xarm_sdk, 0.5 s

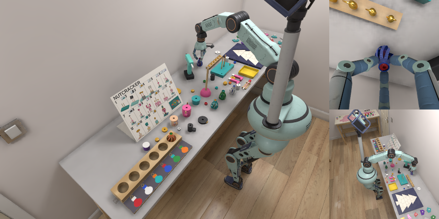R 600 -222 71, 0 0 -100, 21 98 0, 27, tips 0 -21 147, 19 10 146, -19 11 147. Base. Camera -164 1074 970, 49 -53 -70, -77 -63 -6
arm.set_servo_cartesian([600.2, -221.7, 71.5, -179.8, 0.0, 167.8])
arm.set_gripper_position(162)
arm.move_thumb(0.0, -20.9, 146.6)
arm.move_index(19.0, 10.5, 146.1)
arm.move_middle(-18.9, 11.2, 146.5)
base.move(0.0, 0.0, 0.0)

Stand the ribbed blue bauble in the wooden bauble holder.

arm.set_gripper_position(18)
arm.move_thumb(0.0, -14.0, 145.9)
arm.move_index(14.0, 7.8, 145.4)
arm.move_middle(-13.4, 7.8, 145.9)
